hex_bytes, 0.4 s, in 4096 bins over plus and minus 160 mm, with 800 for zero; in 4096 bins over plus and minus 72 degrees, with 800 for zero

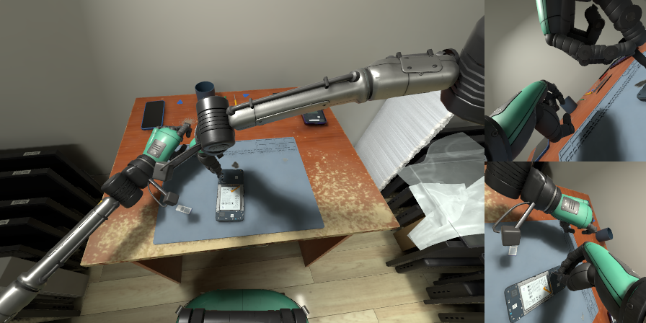R -68 413 289, 25 97 -1, -63 17 76, 0, tips 15 36 125, 21 47 122, 4 52 123, -9 33 67, -19 34 62. L -161 435 407, 24 63 74, -37 76 -53, 11, tips 17 -29 106, 18 -65 108, 7 -44 74, -10 -40 66, -21 -39 60. Base. Head 0 44. Camera 1258, 0 80 60, 100 0 0

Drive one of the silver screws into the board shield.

7FA8067F7812814862FFF800800800800800800800800800800800800800800800800800800800800800E24800800800800800800800800800800800800800800800800800800800800
